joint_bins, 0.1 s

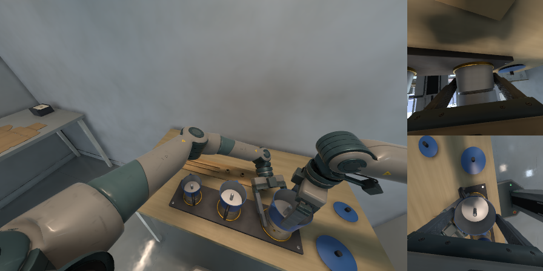R joints 88 49 -84 140 -88 94 -155, 408 -205 176, 0 0 -100, -92 40 0, 123. L joints 76 -6 -110 61 -30 77 -109, 410 -205 49, -81 -34 -48, 39 -92 -1, 105. Torso joints 756. Base. Camera 139 20 643, 75 21 -63, 26 -96 0

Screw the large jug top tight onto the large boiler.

128 128 128 128 128 128 128 207 128 128 128 128 128 128 128 189 128 128 128 128
